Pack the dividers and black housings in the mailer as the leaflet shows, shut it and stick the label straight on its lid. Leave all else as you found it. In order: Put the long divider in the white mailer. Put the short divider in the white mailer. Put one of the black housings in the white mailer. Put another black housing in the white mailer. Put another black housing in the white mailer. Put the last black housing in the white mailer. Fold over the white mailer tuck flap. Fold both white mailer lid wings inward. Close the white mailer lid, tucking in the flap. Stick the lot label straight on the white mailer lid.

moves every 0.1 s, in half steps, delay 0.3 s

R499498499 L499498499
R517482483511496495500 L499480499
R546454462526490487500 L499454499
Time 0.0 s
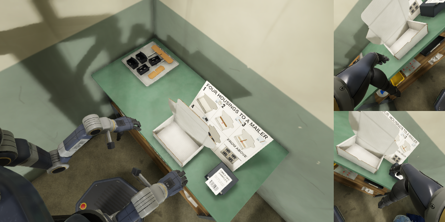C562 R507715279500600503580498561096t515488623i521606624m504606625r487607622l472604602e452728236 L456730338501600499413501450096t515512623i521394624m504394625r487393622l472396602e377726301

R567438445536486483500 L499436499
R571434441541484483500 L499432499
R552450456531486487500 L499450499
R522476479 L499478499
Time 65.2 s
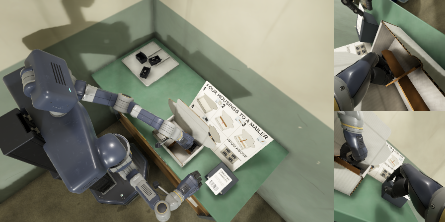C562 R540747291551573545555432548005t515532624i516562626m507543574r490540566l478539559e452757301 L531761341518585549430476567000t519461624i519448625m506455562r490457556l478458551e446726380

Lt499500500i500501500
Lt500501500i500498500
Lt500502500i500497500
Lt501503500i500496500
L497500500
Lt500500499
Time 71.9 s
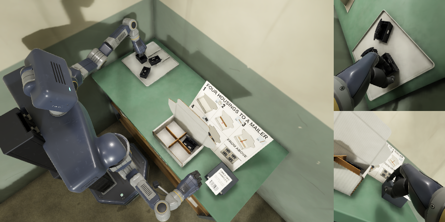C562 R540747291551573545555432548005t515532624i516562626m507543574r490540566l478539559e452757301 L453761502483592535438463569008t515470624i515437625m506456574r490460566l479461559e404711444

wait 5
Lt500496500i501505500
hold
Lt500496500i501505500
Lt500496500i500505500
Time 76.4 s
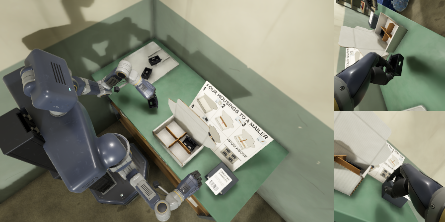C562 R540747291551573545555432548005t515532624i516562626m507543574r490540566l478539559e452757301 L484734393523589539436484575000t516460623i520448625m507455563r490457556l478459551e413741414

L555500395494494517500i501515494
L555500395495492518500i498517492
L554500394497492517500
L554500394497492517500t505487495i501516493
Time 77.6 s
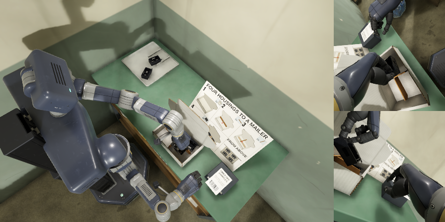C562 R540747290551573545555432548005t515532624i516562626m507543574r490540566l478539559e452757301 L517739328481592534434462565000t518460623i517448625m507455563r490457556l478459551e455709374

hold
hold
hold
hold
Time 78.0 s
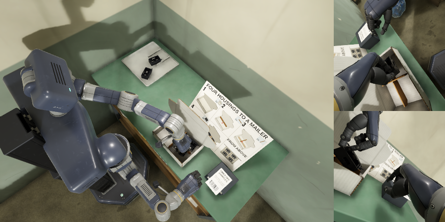C562 R540747291551573545555432548005t515532624i516562626m507543574r490540566l478539559e452757301 L518742328482592534434463565000t518460623i517448625m507455563r490457556l478459551e454710374

L494500503t503487495
L494500503
hold
L499498501
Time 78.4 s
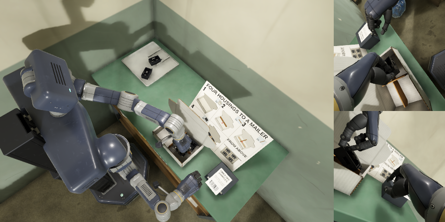C562 R540747291551573545555432548005t515532624i516562626m507543574r490540566l478539559e452757301 L517743328482592533434463566000t517460623i517448625m507455563r490457556l478459551e454711375

hold
L497498500
L496502498499504499500
L494510497496508496500
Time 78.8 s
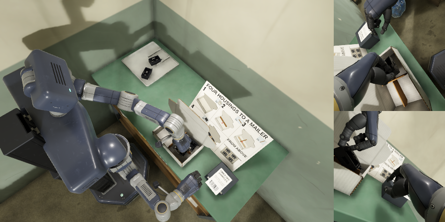C562 R540747291551573545555432548005t515532624i516562626m507543574r490540566l478539559e452757301 L517743329482592534434463565000t517460623i517448625m507455563r490457556l478459551e454711375

L494520497492512491500
L494526497488518490500
L496534498490514493500t502487495
L496540498
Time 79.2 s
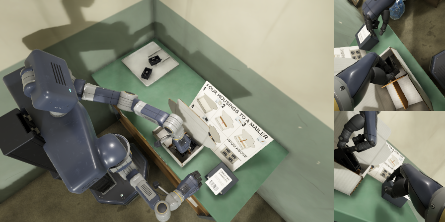C562 R540747291551573545555432548005t515532624i516562626m507543574r490540566l478539559e452757301 L517745328487594531437468570000t517460623i517448625m507455563r490457556l478459551e453714377

L496542498
L496538501
L496532504
L496528504
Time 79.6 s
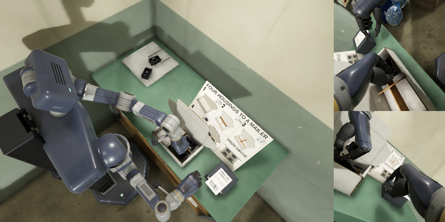C562 R540747291551573545555432548005t515532624i516562626m507543574r490540566l478539559e452757301 L517754327491596528440473575000t517460623i517448625m507455563r490457556l478459551e449720379

L494522503
L496514501
L496508501
hold
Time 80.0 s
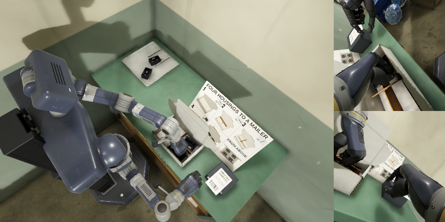C562 R540747291551573545555432548005t515532624i516562626m507543574r490540566l478539559e452757301 L517760328491596528440473575000t517462624i517449625m507455563r490457556l478459551e448723379

L497500500
hold
Li502513494
Lt501493498i501506498
Lt500500499i500499500
Lt500501500i500498500
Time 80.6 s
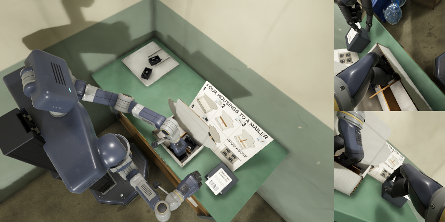C562 R540747291551573545555432548005t515532624i516562626m507543574r490540566l478539559e452757301 L516762328491596528440473575000t517463624i517448625m507455563r490457556l478459551e447724379

Lt500502500i500497500
Lt500503500i499496500
hold
Lt500501500i499496500m500500502r500501502l500501501
Lt499500500i499496500m500503504r500504503l501503503
Lm500500505r500501505l501502505
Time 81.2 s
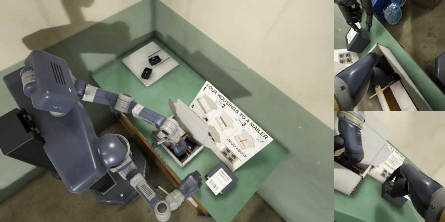C562 R540747291551573545555432548005t515532624i516562626m507543574r490540566l478539559e452757301 L516762328491596528440473575001t516466624i516445625m507455563r490457556l478459551e447724379

Lm500500503r500501503
L497478500m500498505r500499505
L497446500i500499500l500500502e515476507
L496420504
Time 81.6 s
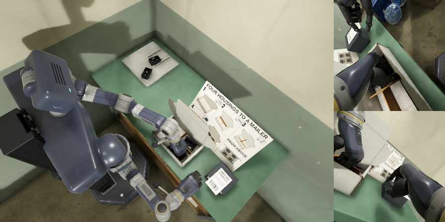C562 R540747291551573545555432548005t515532624i516562626m507543574r490540566l478539559e452757301 L516762328491596528440473575003t516467624i516441625m507456567r490459560l479461555e447724379

L493408510m499500502r500500502l500500502
L479422533494492494500
L460450568489478488500l501500502
L447470595486470483500m500501501r500501501
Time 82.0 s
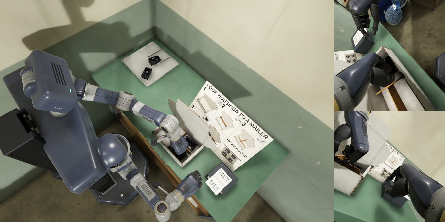C562 R540747291551573545555432548005t515532624i516562626m507543574r490540566l478539559e452757301 L516749329492596528440473575004t516466624i516439625m507455572r490459564l478461557e451718381

L441478606486468480500
L438482609486468480500m500501501
L438484606486468480500
L438484606489468480500
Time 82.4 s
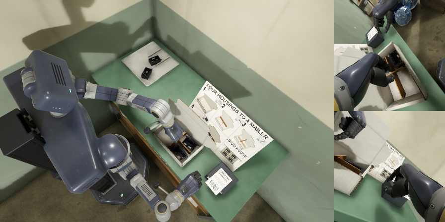C562 R540747291551573545555432548005t515532624i516562626m507543574r490540566l478539559e452757301 L508738344499598519426486566004t516466624i516439625m506456573r490459566l479461560e440730395

L438484609491468479500
L438484609492468477500
L439486607492468477500
L443488609492470480500
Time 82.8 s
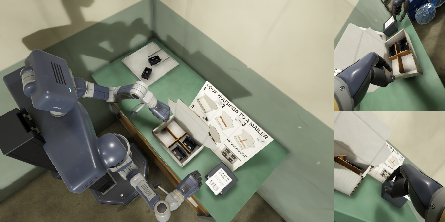C562 R540747291551573545555432548005t515532624i516562626m507543574r490540566l478539559e452757301 L495734367512599510412506547003t516466624i516439625m506456574r490460566l479461560e420743403

L452494612491470484500
L464502616486472491500
L477510621479476501500
L487516623474478505500
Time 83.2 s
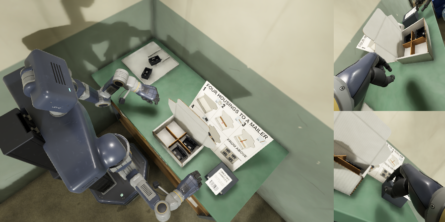C562 R540747291551573545555432548005t515532624i516562626m507543574r490540566l478539559e452757301 L483731391526596508406524524003t516466624i516439625m506456574r490460566l479461560e402752399

L491518624473480506500
L491518621473480506500
L493518620473478506500
L493518620474478505500
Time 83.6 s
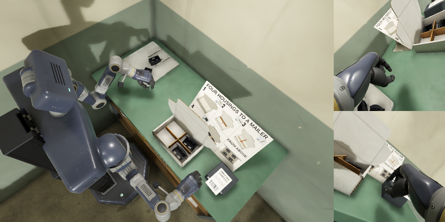C562 R540747291551573545555432548005t515532624i516562626m507543574r490540566l478539559e452757301 L479734418526597496403526502003t516466624i516439625m506456574r490460566l479461560e399751403

L491520621474478505500
L491520621476476506500
L493520620476476506500
L493520620476476506500
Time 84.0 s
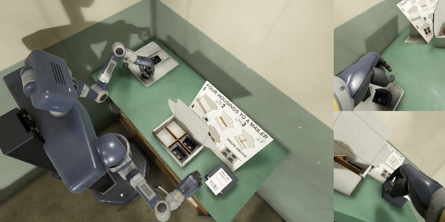C562 R540747291551573545555432548005t515532624i516562626m507543574r490540566l478539559e452757301 L478738444523595479404519482003t516466624i516439625m506456574r490460566l479461560e401746414

L493520620476476506500
L493516609479478507500
L493514586483482505500
L496510556490488504500
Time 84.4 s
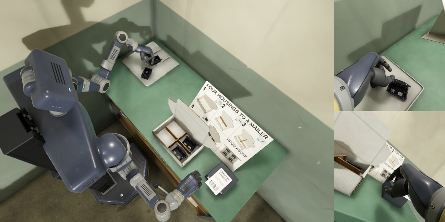C562 R540747291551573545555432548005t515532624i516562626m507543574r490540566l478539559e452757301 L476743471523590464408508462003t516466624i516439625m506456574r490460566l479461560e405735427

L498502524
hold
hold
hold
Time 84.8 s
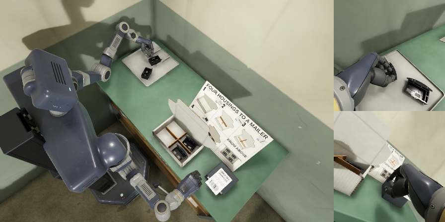C562 R540747291551573545555432548005t515532624i516562626m507543574r490540566l478539559e452757301 L475746487524586455412500452003t516466624i516439625m506456574r490460566l479461560e406727434

hold
L500500497
L502500496
hold
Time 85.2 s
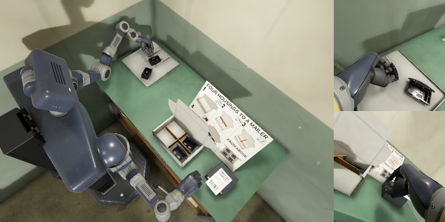C562 R540747291551573545555432548005t515532624i516562626m507543574r490540566l478539559e452757301 L475745487524587456413500451003t516466624i516439625m506456574r490460566l479461560e406727434

hold
hold
L499514499t499507500i499494500
L499532499
L500546500
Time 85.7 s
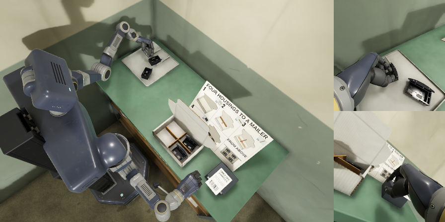C562 R540747291551573545555432548005t515532624i516562626m507543574r490540566l478539559e452757301 L476746487524587456413500451003t516466624i516439625m506456574r490460566l479461560e406727434

L500552500t500502500
L500546497
L499532499
L499520499
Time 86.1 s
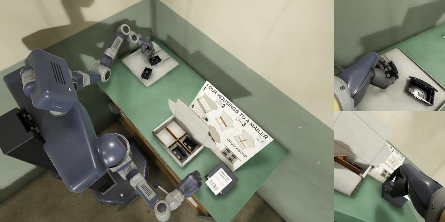C562 R540747291551573545555432548005t515532624i516562626m507543574r490540566l478539559e452757301 L476754487524587456413500452013t515473624i515434625m506456574r490460566l479461560e406729432

L499514499
hold
hold
L499498499
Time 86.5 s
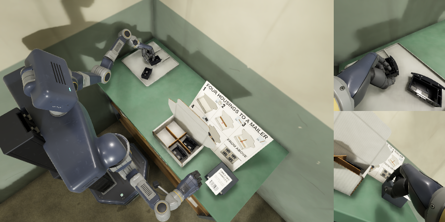C562 R540747291551573545555432548005t515532624i516562626m507543574r490540566l478539559e452757301 L476761487524587456413500452013t515473624i515434625m506456574r490460566l479461560e406730431

hold
Lt500496500i500503500
Lt500495500i500504500
hold
Lt500496500i500504500
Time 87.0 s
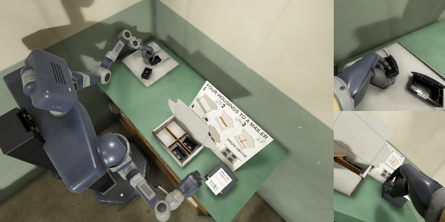C562 R540747291551573545555432548005t515532624i516562626m507543574r490540566l478539559e452757301 L476761487524587456413500451012t515472624i515434625m506456574r490460566l479461560e406731431

Lt500497500i500504500
Lt500497500i500504500
Lt500496500i500504500
Li500504500
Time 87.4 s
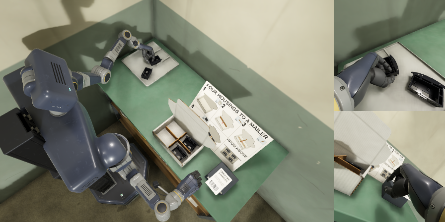C562 R540747291551573545555432548005t515532624i516562626m507543574r490540566l478539559e452757301 L476761487524587456413500451004t515467624i515439625m506457574r490460566l479461560e406731431

Lt500498500i500505500
Lt501495498i501505498l500500499
Lt501489496i502511495m500500497r500500497l500500498
Lt502483494i503515493l501500497
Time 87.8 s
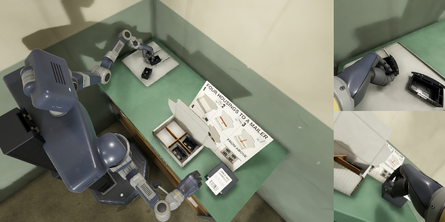C562 R540747291551573545555432548005t515532624i516562626m507543574r490540566l478539559e452757301 L476761487524587457413500451000t515465625i516443626m506457574r490460566l479461560e406731431

Lm500500497r500500497
Lm500500497r500500497l501499497
Lm500500497r500500497
Lm500500497r500500497l500500498
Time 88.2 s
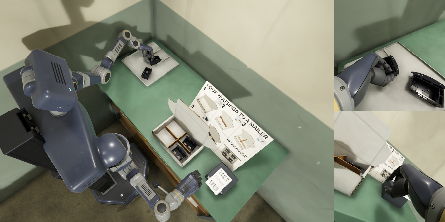C562 R540747291551573545555432548005t515532624i516562626m507543574r490540566l478539559e452757301 L476761487524587456413500451000t515464624i517444625m506456571r490460563l479461557e406731431

Lm500500497r500500497l500500498
hold
Lm500500497r500499498l500499498
hold
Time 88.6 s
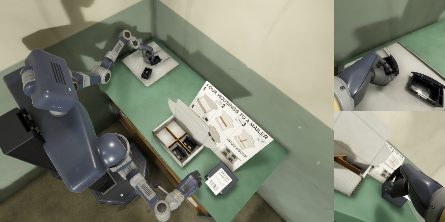C562 R540747291551573545555432548005t515532624i516562626m507543574r490540566l478539559e452757301 L476761487524587456413500451000t515463624i517444625m506456567r490460559l479460553e406731431

L497496497m500500497r500499498
hold
L499498499m500499499r499499499l500499499
hold
hold
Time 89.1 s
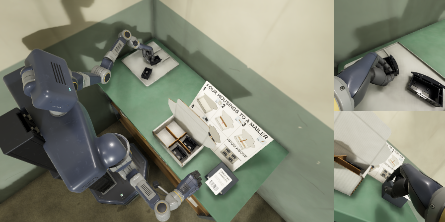C562 R540747291551573545555432548005t515532624i516562626m507543574r490540566l478539559e452757301 L476761487524587457413500451000t515463624i517444625m506456563r491459557l479460552e406731431

L499482499r500498499
L499464496500498500500e494494508
L502448490500496500500
L506442480500492500500
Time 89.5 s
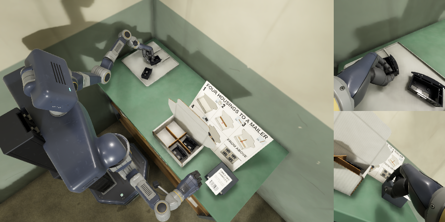C562 R540747291551573545555432548005t515532624i516562626m507543574r490540566l478539559e452757301 L476760487524587456413500451000t515463624i517444625m506455563r490458556l478459551e406730431

L521460455499476501500
L536482427499460501500
L545494411500450500500
L548496402499448499500
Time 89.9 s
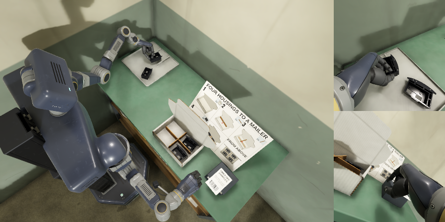C562 R540747291551573545555432548005t515532624i516562626m507543574r490540566l478539559e452757301 L478749482528587459418500443000t515463624i517444625m506455563r490457556l478459551e405734428

L549496401499446499500
L551496402500446500500
L551498402500446500500
L551498402500446500500
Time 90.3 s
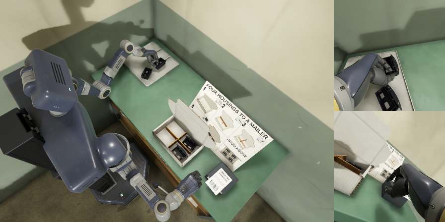C562 R540747291551573545555432548005t515532624i516562626m507543574r490540566l478539559e452757301 L489749462542587473446500416000t515463624i517444625m506455563r490457556l478459551e405747410

L551498402500446500500
L551498402500446500500
L548504411500448500500
L542510422500450500500
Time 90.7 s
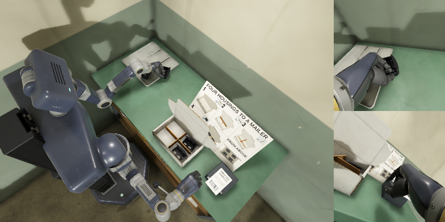C562 R540747291551573545555432548005t515532624i516562626m507543574r490540566l478539559e452757301 L501748441549587492484500401000t515463624i517444625m506455563r490457556l478459551e410749399

L527530447499466499500
L511550476
L500550494
L497536500
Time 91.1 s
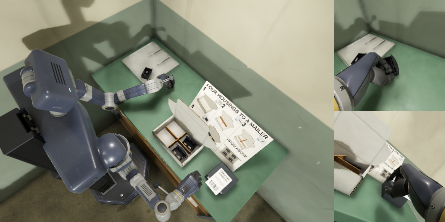C562 R540747291551573545555432548005t515532624i516562626m507543574r490540566l478539559e452757301 L511752425549587509519500402000t515463624i517444625m506455563r490457556l478459551e421746393

L497524500
L497516500
L497508500
Lt503484494
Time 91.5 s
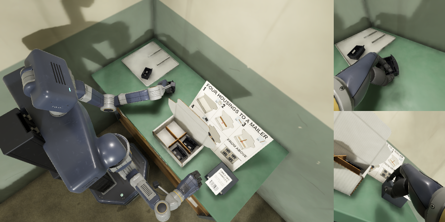C562 R540747291551573545555432548005t515532624i516562626m507543574r490540566l478539559e452757301 L511761424549587509519499402000t515463624i517444625m506455563r490457556l478459551e418748392

hold
hold
hold
hold
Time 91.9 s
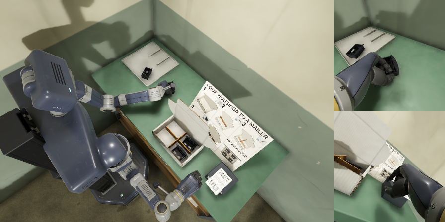C562 R540747291551573545555432548005t515532624i516562626m507543574r490540566l478539559e452757301 L511762424549587509519499402000t516463624i517444625m506455563r490457556l478459551e418748392

L496500501
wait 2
L499498501
hold
Lt502487495i501513495
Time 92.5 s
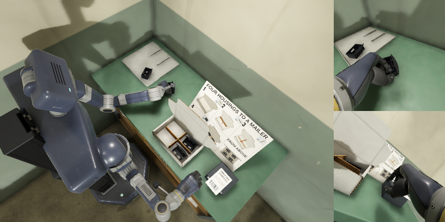C562 R540747291551573545555432548005t515532624i516562626m507543574r490540566l478539559e452757301 L511762424549587509519499402000t516463624i517444625m506455563r490457556l478459551e418748392

Lt501495498i501505498
Lt500501500i501500500
Lt500502500i500498500
Lt500503500i500497500
hold
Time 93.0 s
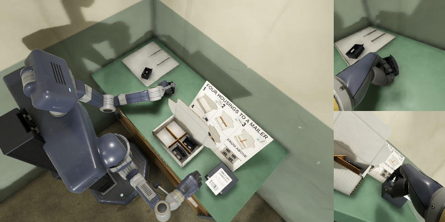C562 R540747291551573545555432548005t515532624i516562626m507543574r490540566l478539559e452757301 L511762424549587509519499402000t516464624i517443625m506455563r490457556l478459551e418748392

Li500498500
Lt500501500i499498500m500502503r500502504l500500503
Lt500502500i499498500m500501504l500501503
Lm500501507r500502507l501502506
L497496500m500500506r500501504l500501503
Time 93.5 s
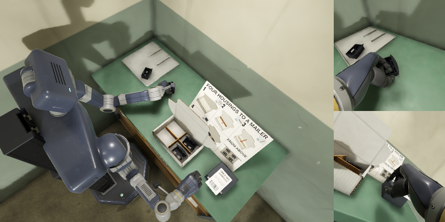C562 R540747291551573545555432548005t515532624i516562626m507543574r490540566l478539559e452757301 L511762424549587509519499402005t515467624i517440625m506455563r490457556l478459551e418748392

L497474500m500500503r500500504l500500503
L500446500m500500502r500500502l500500502
L507442504503514500500t500500501m500500502r500500502
L517454509506532503500m500500502r500500502
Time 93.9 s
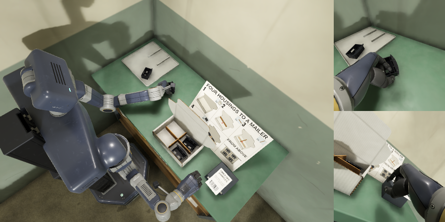C562 R540747291551573545555432548005t515532624i516562626m507543574r490540566l478539559e452757301 L511761424549587509519499402006t515469624i516438625m506457571r490459563l478460557e418748392

L522468512508544506500m500500502l501500501e498494527
L525478512511552506500e492496530
L527484513513556505500
L529486514513556502500
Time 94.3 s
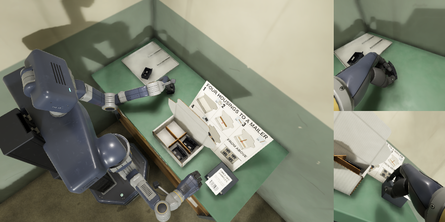C562 R540747291551573545555432548005t515532624i516562626m507543574r490540566l478539559e452757301 L514750425549587503503502400007t515469625i516438625m506457573r490459565l478460558e421745396

L532486514513556502500
L532486514513556502500
L529486514513556499500
L528488512514556498500
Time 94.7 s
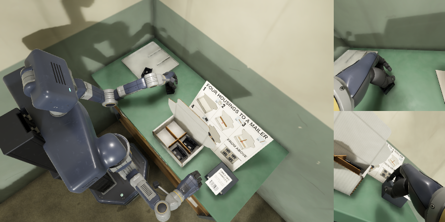C562 R540747291551573545555432548005t515532624i516562626m507543574r490540566l478539559e452757301 L520747428544589492462511408006t515469625i516438625m506457574r490459566l479460559e419744402

L525488512514556498500
L524488511513556496500
L520490509513556493500
L514492506513556493500
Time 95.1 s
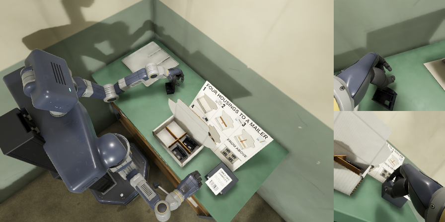C562 R540747291551573545555432548005t515532624i516562626m507543574r490540566l478539559e452757301 L527745430538591484427519434006t515469625i516438625m506457574r490459566l479460559e420740409

L510494505512556492500
L504494504512556492500
L499496501516554493500
L494496497521554493500
